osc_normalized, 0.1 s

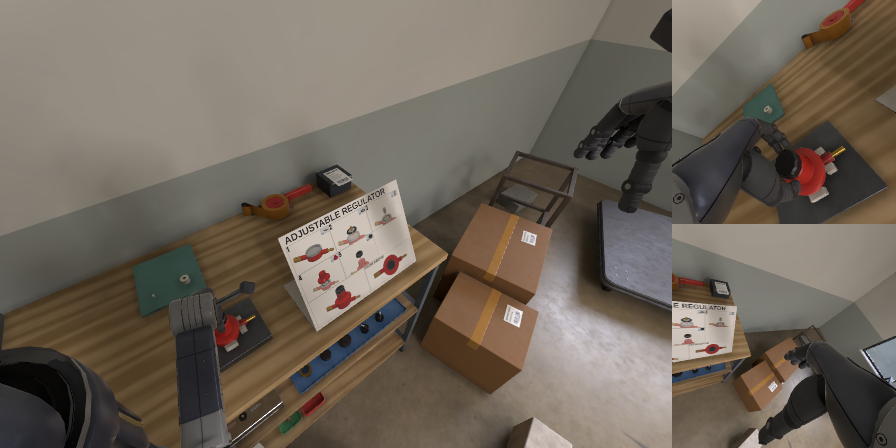R 481 -258 576, 0 0 -100, 100 0 0, 96, tips 15 -12 123, 21 106 124, 4 106 125, -13 107 122, -28 104 102. L 386 381 116, 0 -1 -100, -68 -73 1, 48, tips 15 -15 124, 23 -78 126, 6 -78 126, -10 -40 66, -22 -39 59. Base. Head 12 44. Camera 113 16 780, 70 15 -70, 21 -98 0

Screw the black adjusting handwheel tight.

[0.000, 0.000, 0.000, 0.000, 0.000, 0.000, -1.00, 0.000, 0.000, 0.000, 0.000, 0.000, 0.000, 0.000, 0.000, 0.000, 0.000, 0.000, 0.000, 0.000, 0.000, 0.000, 0.000, 0.000, 0.000, -0.002, 0.004, 0.261, 0.00, 0.000, 0.000, 0.000, 0.000, 0.000, 0.000, 0.000, 0.000, 0.000, 0.000, 0.000, 0.000, 0.000, 0.000, 0.000, 0.000, 0.000, 0.000, 0.000, 0.000]
